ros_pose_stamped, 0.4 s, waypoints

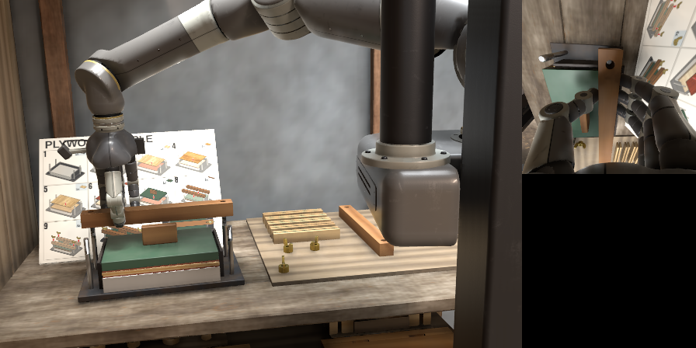R 452 637 957, 9 0 -100, 97 23 9, 26, tips 0 -28 175, 30 21 177, 0 22 178, -30 22 178. Base. Camera -628 272 1265, 98 6 -21, 5 -100 -3
pose: {position: {x: 0.4518, y: 0.6373, z: 0.9565}, orientation: {x: 0.619, y: 0.784, z: 0.028, w: 0.034}}
gripper: {position: 0.0260}
thumb: {thumb_x: 0.0000, thumb_y: -0.0277, thumb_z: 0.1754}
index: {index_x: 0.0303, index_y: 0.0215, index_z: 0.1775}
middle: {middle_x: 0.0000, middle_y: 0.0216, middle_z: 0.1777}
ring: {ring_x: -0.0303, ring_y: 0.0217, ring_z: 0.1779}
base: {forward: 0.0000, left: 0.0000, turn_left: 0.000}

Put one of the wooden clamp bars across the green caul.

pose: {position: {x: 0.4521, y: 0.6365, z: 0.9536}, orientation: {x: 0.618, y: 0.785, z: 0.027, w: 0.035}}
gripper: {position: 0.0111}
thumb: {thumb_x: 0.0000, thumb_y: -0.0026, thumb_z: 0.1661}
index: {index_x: 0.0303, index_y: 0.0090, index_z: 0.1732}
middle: {middle_x: 0.0000, middle_y: 0.0080, middle_z: 0.1732}
ring: {ring_x: -0.0303, ring_y: 0.0086, ring_z: 0.1734}
